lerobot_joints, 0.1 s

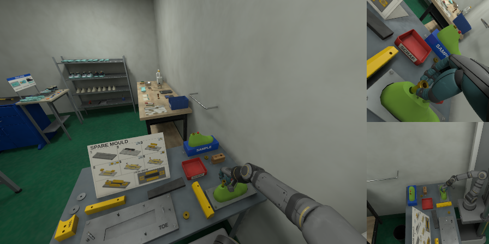R joints 151 36 109 139 -17 27 -35, 318 -187 147, 0 0 -100, 100 1 0, 14, tips 13 25 104, 19 51 105, 4 52 105. Torso joints 576. Base. Camera 24 129 722, 82 -27 -51, -32 -95 0
{"j1.pos": 151.5, "j2.pos": 36.2, "j3.pos": 108.5, "j4.pos": 139.3, "j5.pos": -16.9, "j6.pos": 26.9, "j7.pos": -34.7, "grip.pos": 17, "thumb_x.pos": 12.5, "thumb_y.pos": 25.1, "thumb_z.pos": 104.4, "index_x.pos": 18.5, "index_y.pos": 51.0, "index_z.pos": 105.5, "middle_x.pos": 3.9, "middle_y.pos": 51.7, "middle_z.pos": 105.3, "t1.pos": 575.7, "forward.pos": 0.0, "left.pos": 0.0, "turn_left.pos": 0.0}

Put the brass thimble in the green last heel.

{"j1.pos": 150.6, "j2.pos": 35.9, "j3.pos": 107.3, "j4.pos": 139.7, "j5.pos": -17.1, "j6.pos": 25.8, "j7.pos": -34.9, "grip.pos": 0, "thumb_x.pos": 13.6, "thumb_y.pos": 35.6, "thumb_z.pos": 101.6, "index_x.pos": 17.8, "index_y.pos": 44.1, "index_z.pos": 103.3, "middle_x.pos": 3.3, "middle_y.pos": 48.7, "middle_z.pos": 104.1, "t1.pos": 575.7, "forward.pos": 0.0, "left.pos": 0.1, "turn_left.pos": 0.0}
